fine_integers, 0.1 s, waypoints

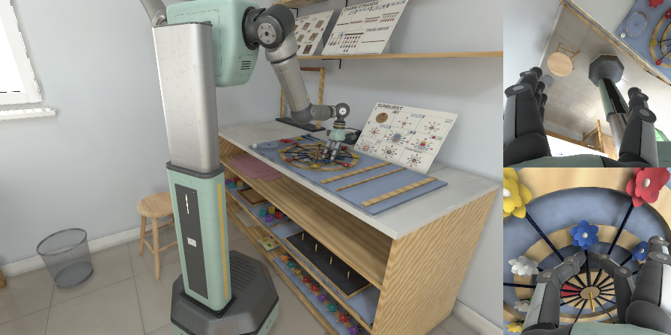R 523 -360 834, -12 2 -99, -99 11 12, 1, tips 0 -11 145, 23 92 138, 0 8 147, -23 90 139. L 410 330 1315, 0 0 -100, 0 -100 0, 126, tips 0 76 145, 23 -74 147, 0 -74 147, -23 -74 147. Base. Camera -786 -691 1308, 78 50 -38, 54 -84 -2
52275,-36035,83357,20388,-22773,-1436,87,0,-1084,14492,2303,9222,13763,0,773,14670,-2303,9025,13908,41048,33018,131458,-31415,-13,30,12610,0,7573,14487,2303,-7403,14656,0,-7403,14656,-2303,-7404,14656,0,0,0

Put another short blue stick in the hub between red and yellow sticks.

52174,-36026,83295,20385,-22775,-1434,458,0,-1300,14512,2303,8924,13898,0,973,14706,-2303,9085,13879,41022,33051,131460,-31411,-17,8,12610,0,7574,14486,2303,-7403,14656,0,-7403,14656,-2303,-7404,14656,8,19,9
